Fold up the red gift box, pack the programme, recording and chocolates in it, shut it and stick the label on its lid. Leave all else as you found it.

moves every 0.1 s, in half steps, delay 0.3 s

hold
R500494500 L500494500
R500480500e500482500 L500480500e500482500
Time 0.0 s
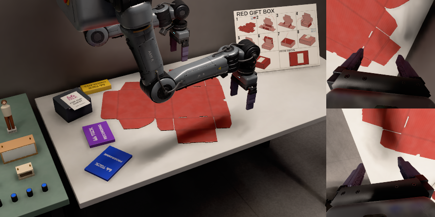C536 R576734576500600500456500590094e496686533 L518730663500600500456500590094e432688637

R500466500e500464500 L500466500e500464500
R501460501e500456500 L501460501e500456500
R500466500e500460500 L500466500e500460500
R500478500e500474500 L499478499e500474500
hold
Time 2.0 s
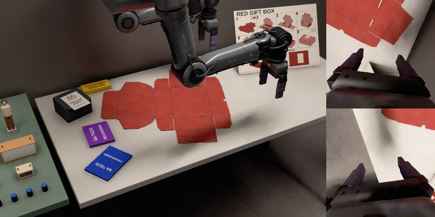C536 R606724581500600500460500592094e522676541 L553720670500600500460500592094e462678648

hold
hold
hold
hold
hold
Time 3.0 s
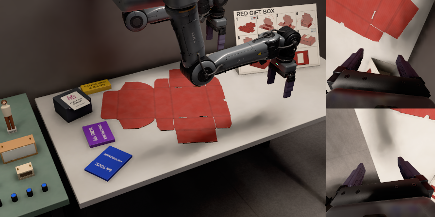C536 R611724582501600500461500592094e529676543 L559721671501600500461500592094e471678651

R412542530509496492460 L414546454498498489460
R406542527510496494460 L409548452499498490460
R402544525509496495460 L404550452499498490460
R405544528509498495460 L407550452498498489466
R408544528509498495468 L409548452498498489500
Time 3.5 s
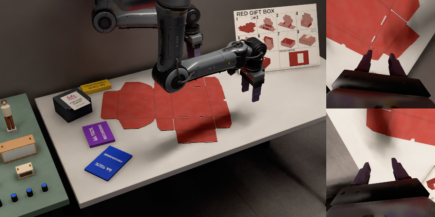C536 R584737589506599509458494591054e506679537 L532735657511599498460506591041e441675642

R408544528509496495500 L409548452498498489500
R409542527509496495500 L412546455499498490500
R419536523509498495500 L422542460498498491500
R449524515506498498500 L451526474
R480510507 L479512489500500497500
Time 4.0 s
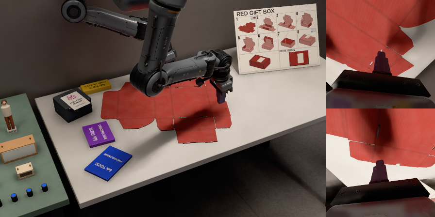C536 R557749597511598518455489589000e489676527 L506749644521598497459511590000e414661635

R498502504501500499500 L499502499
L500500500
hold
hold
R499518499 L500518500
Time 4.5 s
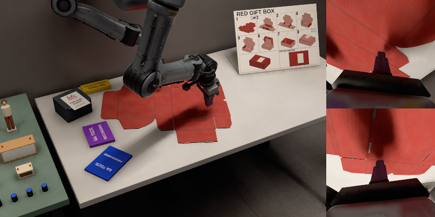C536 R548754600513597522454487588000e484674523 L497754639525597497459513590000e406654634

R496536498 L497536500
R497536500 L497536500
R500526500 L500526500
R501516499 L500518500
R499512499 L500512500
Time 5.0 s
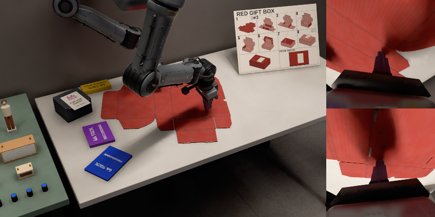C536 R547759600512597522454486588000e484674524 L496759639525597497459513590000e407656634

R500510500 L499510499
R500510500 L501510499
R505510493 L507510493
R512510484 L518510490
R523510466 L539510484
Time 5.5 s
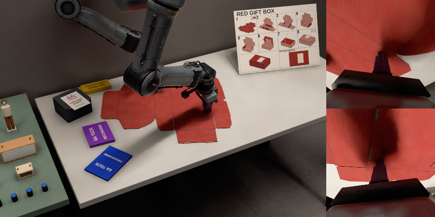C536 R547762599513597522454486588000e485674525 L496762639525597497459513590000e409657634

R530510447 L561510481
R521512433 L572510485
R500512431 L573510495
R474512432 L569510506
R456512441 L565510510
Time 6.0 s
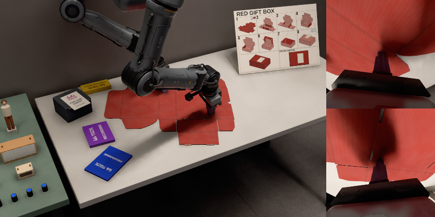C536 R551762593512597523454485588000e483673524 L504762637523597497459513590000e413661633

R442514450 L557512511
R432512459 L553510509
R424512468 L551510506
R425510476e462472481 L549510502
R423512482 L547510496
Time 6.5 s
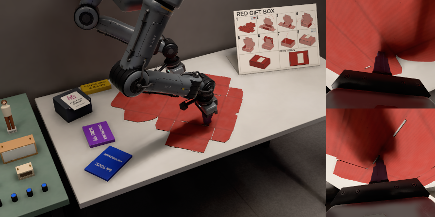C536 R543762579514596522454486588000e475668516 L520762639523597497459513590000e425668634

R423510491 L544510493
R419510499 L543510489
R420510506 L541510486
R426510512 L535510482
R433510514 L530510479
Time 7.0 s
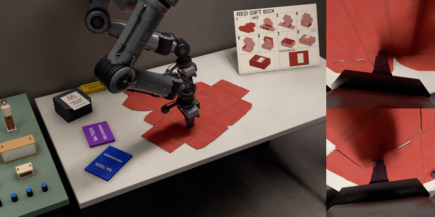C536 R526762575514597522454487588000e465660510 L533762639524597497459513590000e436673635

R506500498500500500510 L491500502500500500500
R506500500500500500505
hold
hold
R500502497
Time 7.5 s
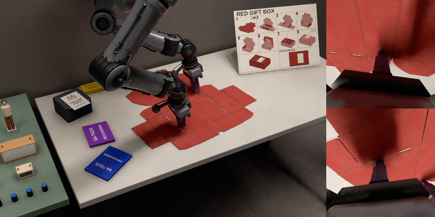C536 R519762576514597521454487588000e462658508 L537762637523597498459512590000e441675636

hold
R500486497 L500486500
R499450499 L500450500
R499434501 L500434500
R500462500 L500460500
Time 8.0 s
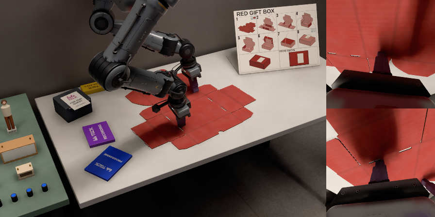C536 R519762576513597521454487588000e462658509 L536762637524597497459512590000e440674635

R501490501
hold
hold
R500498500 L500498500
R500486500e500486500 L500488500e500486497
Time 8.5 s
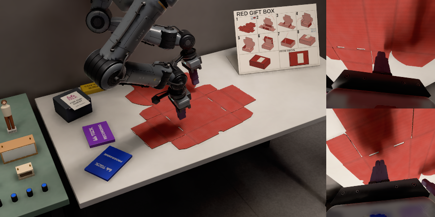C536 R519752576513597521454487588000e459654505 L536752637524597497459512590000e437674637

R500472500e500468500 L500472500e500468497
R500458500e500458500 L500458500e500458500
R500450500e497456497 L500450500e497458503
R500454500e497458497 L500452500e497460503
R500460500e499460499 L500458500e499460501
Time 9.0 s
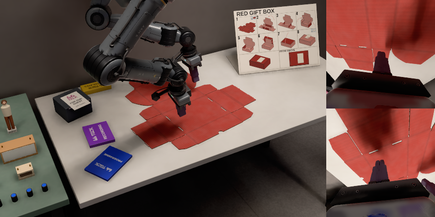C536 R519747576513597521454487588000e459651505 L536747637524597497459513590000e437670637

R500464500e500460500 L500464500e501460499
R500474500e501462504 L500474500e503460495
R500490500 Le502478496
hold
L500500500
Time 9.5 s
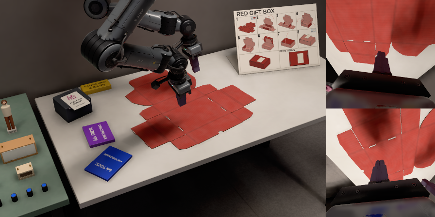C536 R519735576513597522454487588000e459639505 L537735637524597497459512590000e437659638

hold
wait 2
B500499504
B499496510
B498493517
B497491524
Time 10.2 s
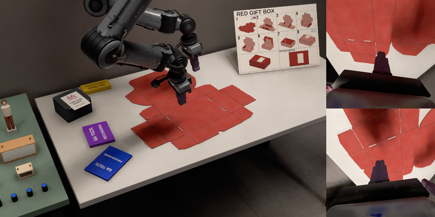C536 R519734576513597521454487588000e459637506 L536734637524597497459512590000e437656637

B497489531
B496486537
B496484542
B496482548
B495480554
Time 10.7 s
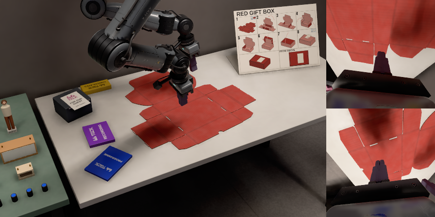C536 R520734575512597522447487584000e466637500 L533734638524597499452512587000e434656630

B494478559
B494476563
B494475567
B494474571
B494472574
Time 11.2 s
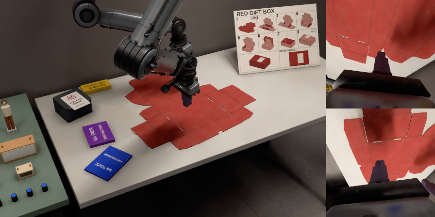C536 R524734573507597524432487572000e486637489 L525734637524597504436513576000e429656610

B494471576
B493470578
B493470580
B493470582
B493469582
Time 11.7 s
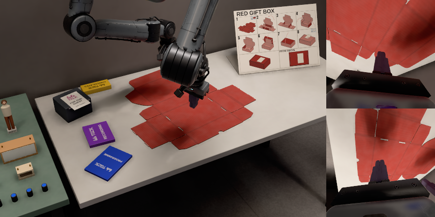C536 R530734571500597525415487551000e517637480 L513734633522597510418513555000e429656580

B493469582
B493469581
B494470580
B494471578
B494472575
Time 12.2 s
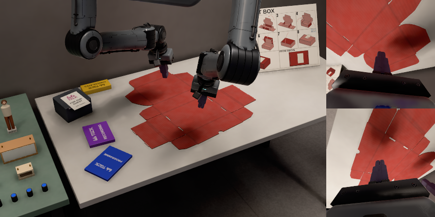C536 R538734571492597524403487521000e553637481 L502734624517597516404513527000e438656548

B493473573
B493474569
B494475566
B495477561
B495479557
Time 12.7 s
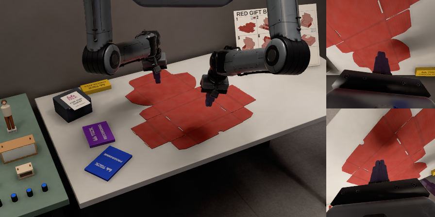C536 R544734574485597521401487492000e586637492 L495734614512597521401513497000e456656522

B495481552
B496483546
B496485540
B496487534
B497489528
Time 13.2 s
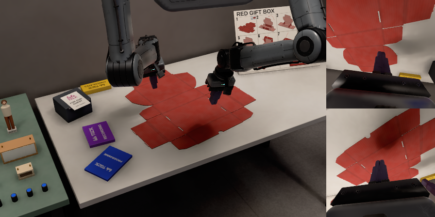C536 R549734577481597517406487469000e608637507 L491734605507597523404513474000e475656506

B498492521
B499495514
B499497508
hold
hold
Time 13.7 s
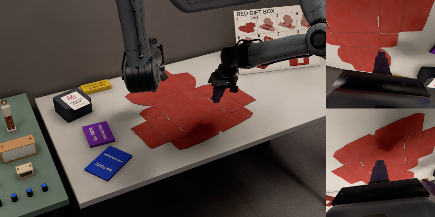C536 R551734579479597514410487457000e619637517 L490734599504597524408513462000e487656500

hold
R492512518497498497540 L540514473497526503500
R488524535495494491540 L581526444493550507500
R485528540494492490540 L592530435492558509500
R483528541495492491540 L590530436494560508500
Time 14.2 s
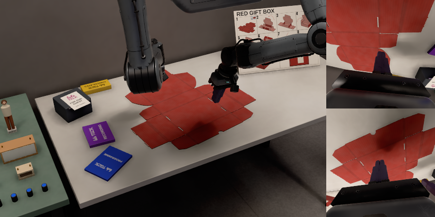C536 R551734579479597514411487456000e620637518 L490734599503597524409512461000e488656499

R485528540496494490540 L592532435493560507500
R486528539495494488540 L593530434491558508500
R485528540494492490540 L592530435491558508500
R483528541495492491540 L590530436493558507500
R485528540495494491500 L590530436493558507500
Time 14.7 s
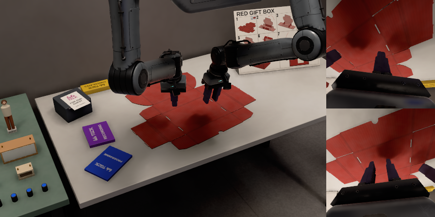C536 R547742590487599508413493451040e612648530 L514742582506599514401504513000e476657498

R486526539495494491500 L590528436491558508500
R486524539495494491500 L586526440493556507500
R488522535495494491500 L576524447494550505500
R492516521 L549516465496532504500
R497508508499498499500 L524506484496514501500
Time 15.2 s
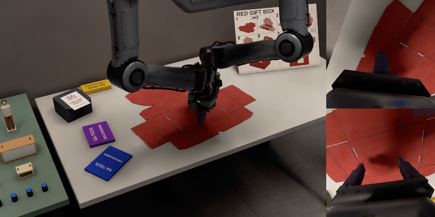C536 R542750601496600503416498446094e603656544 L540751564503600504423500564000e476660510

R499502501 L507502493497504500500
hold
hold
hold
hold
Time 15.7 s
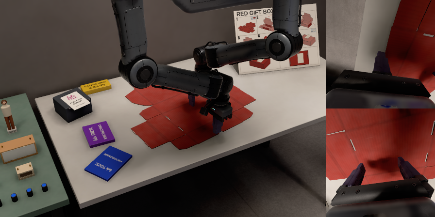C536 R540753606500600500418500443094e599659551 L551755556500600500443500582000e482660515

Re517502517
Re535502533
Re539502541
Re534502542
Re530502543
Re526500544
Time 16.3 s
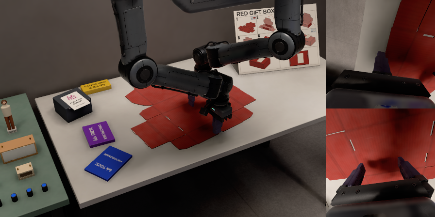C536 R540753606500600500418500443094e603659554 L551755556500600500443500582000e482660515

Re523498547
Re518498551
Re515498553
Re512496556
Re508492560
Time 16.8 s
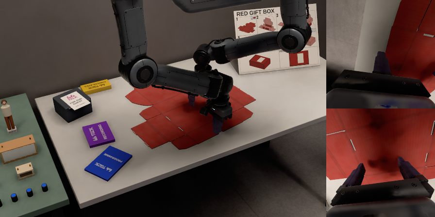C536 R540753606500600500418500443094e611659567 L551755556500600500443500582000e482660515

Re505490563
Re502490565
Re497488566
Re493484568
Re490480570
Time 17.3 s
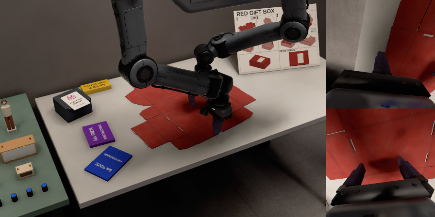C536 R540753606500600500418500443094e615657584 L551755556500600500443500582000e482660515

Re484478570
Re480476568
R499500499e476474569
Re472472568
Re468470563
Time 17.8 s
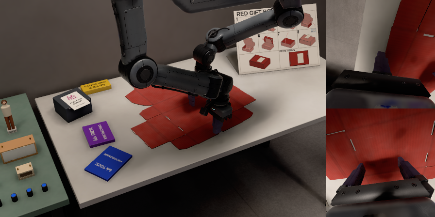C536 R540753606500600501418500443094e613652603 L551755556500600500443500582000e482660515

Re470474548
R500500500
hold
hold
hold
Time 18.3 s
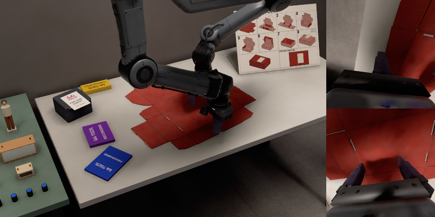C536 R540753606500600500418500443094e606644620 L551755556500600500443500582000e482661515

R501518499 L503512497
R502538496500498500500 L506526495
R502538496 L504528496500498500500
R501528499 L500524500
R500520500 L500518503
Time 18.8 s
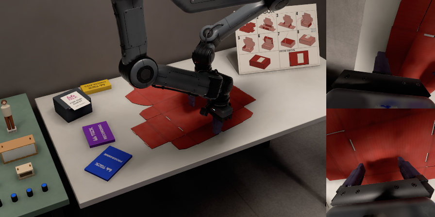C536 R540755606500600500418500443094e605644620 L552756556500600500443500582000e483660515

R500514500 L500514503
R501512499 L497510503
R501512499 L497508503
R500516497e489502499 L496508504
R502522496 L494506505
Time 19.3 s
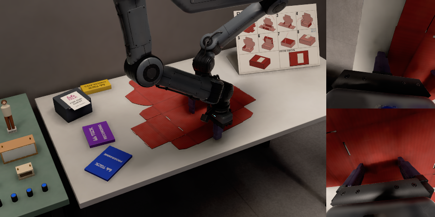C536 R541763606500600500418500442094e602646618 L552762555500600500442500581000e487660516

R503522495 L491504511
R505522493 L486502515
L485502516
L488500511
L491496508507500505500
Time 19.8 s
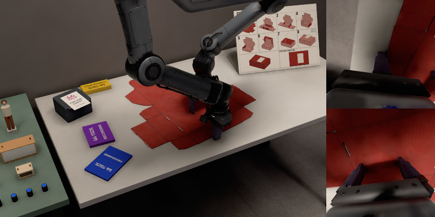C536 R541763606500600500418500442094e601646618 L552764557500600499442501582000e487660517

L491488508512500508500
L490478509518498511500
L489468512522498516500
L486464515523500517500
L483462520525500516500
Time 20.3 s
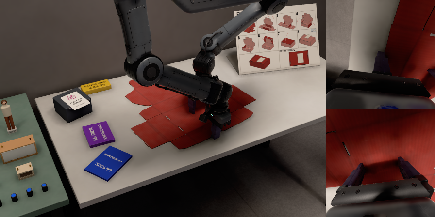C536 R541763606500600500418500442094e601646618 L551763558498600503443496582000e486660518

L480464526525498516500
L480470526523498517500
L494482508
L511496482504500502500
L522524465496500496500
